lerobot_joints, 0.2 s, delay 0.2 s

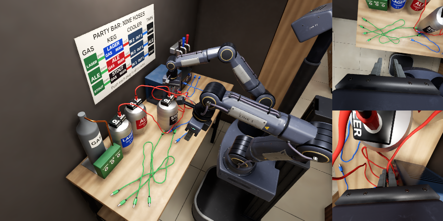R joints -19 52 -11 63 -12 71 -90, 595 -109 950, 0 0 -100, 96 28 0, 5. L joints -3 -27 -2 107 -21 84 0, 276 330 1163, 26 1 -97, 4 -100 0, 31. Torso joints 499. Base. Camera 106 814 1759, 36 -64 -68, -86 -50 1
{"right_j1.pos": -19.0, "right_j2.pos": 51.7, "right_j3.pos": -10.8, "right_j4.pos": 62.6, "right_j5.pos": -12.0, "right_j6.pos": 70.9, "right_j7.pos": -90.1, "right_grip.pos": 5, "left_j1.pos": -2.8, "left_j2.pos": -26.6, "left_j3.pos": -2.3, "left_j4.pos": 107.4, "left_j5.pos": -21.4, "left_j6.pos": 83.8, "left_j7.pos": -0.2, "left_grip.pos": 28, "t1.pos": 498.6, "forward.pos": 0.0, "left.pos": 0.0, "turn_left.pos": 0.0}

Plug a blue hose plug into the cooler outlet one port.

{"right_j1.pos": -19.6, "right_j2.pos": 57.8, "right_j3.pos": -8.3, "right_j4.pos": 51.1, "right_j5.pos": -13.0, "right_j6.pos": 76.6, "right_j7.pos": -96.4, "right_grip.pos": 0, "left_j1.pos": -2.8, "left_j2.pos": -26.6, "left_j3.pos": -2.3, "left_j4.pos": 107.4, "left_j5.pos": -21.4, "left_j6.pos": 83.8, "left_j7.pos": -0.2, "left_grip.pos": 28, "t1.pos": 498.5, "forward.pos": 0.0, "left.pos": 0.1, "turn_left.pos": 0.0}
